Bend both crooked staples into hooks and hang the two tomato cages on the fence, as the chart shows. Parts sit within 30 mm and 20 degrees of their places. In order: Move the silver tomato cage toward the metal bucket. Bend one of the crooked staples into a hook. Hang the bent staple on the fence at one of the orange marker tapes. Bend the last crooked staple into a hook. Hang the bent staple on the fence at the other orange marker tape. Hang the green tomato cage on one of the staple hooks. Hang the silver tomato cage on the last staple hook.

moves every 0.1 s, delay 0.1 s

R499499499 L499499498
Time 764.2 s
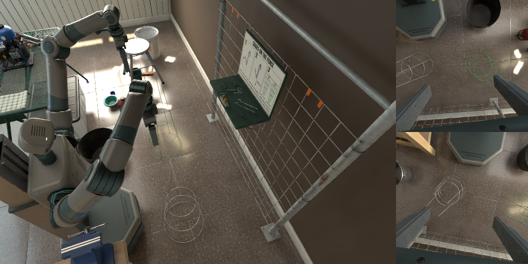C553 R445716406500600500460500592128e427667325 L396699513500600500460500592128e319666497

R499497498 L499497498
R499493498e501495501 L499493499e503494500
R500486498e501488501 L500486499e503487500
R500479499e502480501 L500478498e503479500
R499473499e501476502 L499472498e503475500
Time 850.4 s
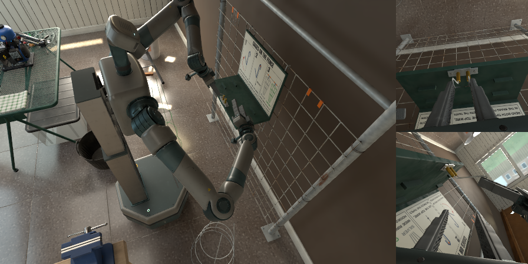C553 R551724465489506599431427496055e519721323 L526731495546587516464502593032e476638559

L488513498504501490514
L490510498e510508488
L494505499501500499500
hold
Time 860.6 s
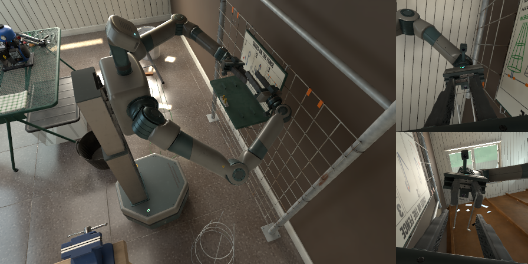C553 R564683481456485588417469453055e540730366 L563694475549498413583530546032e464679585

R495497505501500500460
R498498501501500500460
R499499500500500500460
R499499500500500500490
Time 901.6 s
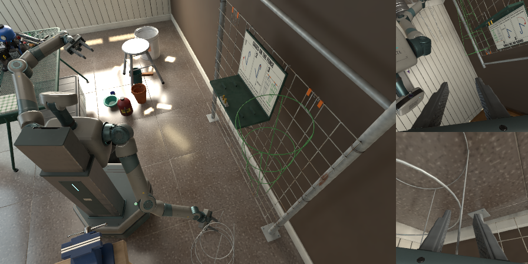C553 R539933360564576489532487594046e425837368 L327711553578501438560470575055e230720523

R516518496
R513513497
R507507498
hold
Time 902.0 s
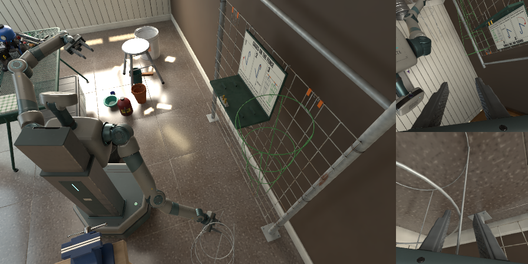C553 R546941359564576489532487594046e437836375 L327711553578501438560470575055e230720523

R501500499500500500500
hold
R500499499
R499499499500500500460
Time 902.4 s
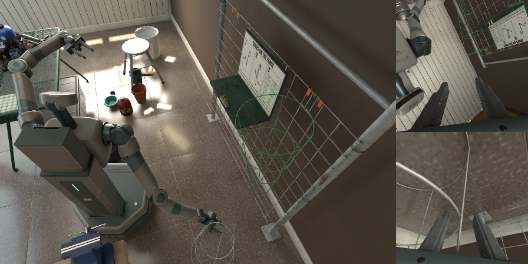C553 R547942359564576489532487594046e440835376 L327711553578501438560470575055e230720523

R499499499500500500460
R500499500500500500460
hold
R500498501
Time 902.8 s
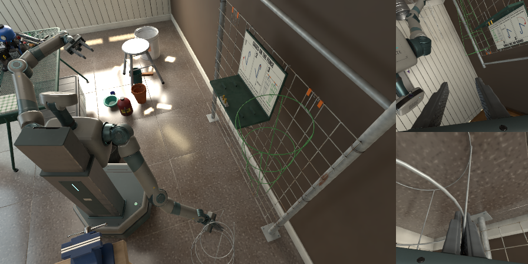C553 R546942358564576489532487594006e440835376 L327711553578501438560470575055e230720523

R500490501
R500479501
R501462501
R500450500
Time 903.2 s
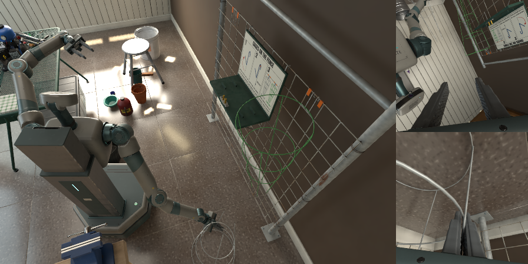C553 R546940359563577488533488594005e437836374 L327711553578502438560470575055e230720523

R500449497
R501457498
R500473499
hold
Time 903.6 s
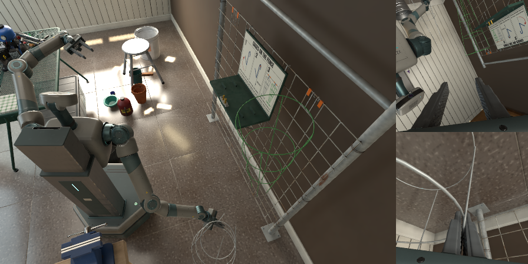C553 R546925359563577490532486594005e430831364 L327711553578501438560470575055e230720523

hold
hold
hold
R500498499497500501500
hold
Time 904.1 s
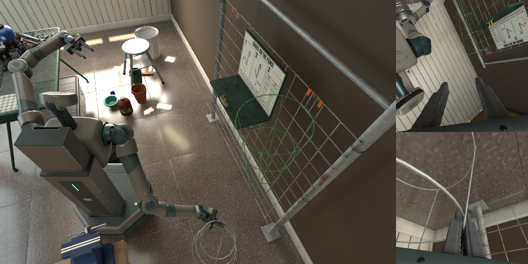C553 R546922359564576490532485594005e429830363 L327711553578501438560470575055e230720523

R498497503
R495495508499499500500
R491493514501499500500
R488491519503499500500
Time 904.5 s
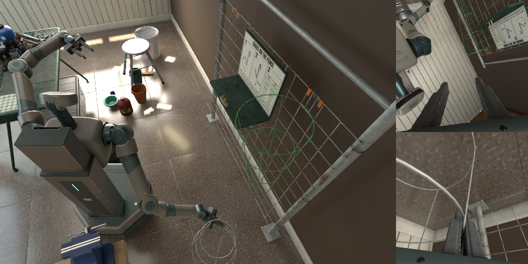C553 R546921360564576490532486594005e428830363 L327711553578501438560470575055e230720523

R486490525505499501500
R484488530506498501500
R480486536507497500500
R478483542509497500500
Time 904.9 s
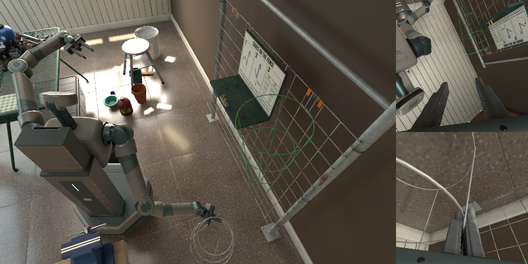C553 R541919368564577496531479593005e422831361 L327711553578501438560470574055e230720523

R474480548511497500500
R472476555513497500500e473498491
R469473562515496499500e471499492
R467470568516496499500e469501495
